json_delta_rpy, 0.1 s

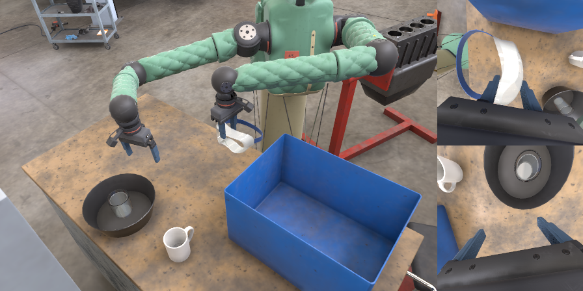R 677 -696 235, -1 7 -100, -47 -88 -6, 110. L 640 -387 279, 0 0 -100, 66 -75 0, 43. Camera 1543 -426 1035, -74 0 -67, 6 100 -7

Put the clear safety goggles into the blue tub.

{"left": {"position": {"x": 11.6, "y": 8.4, "z": 17.6}, "rotation": {"roll": -0.1, "pitch": -0.1, "yaw": -0.7}, "grip": 0.31}}
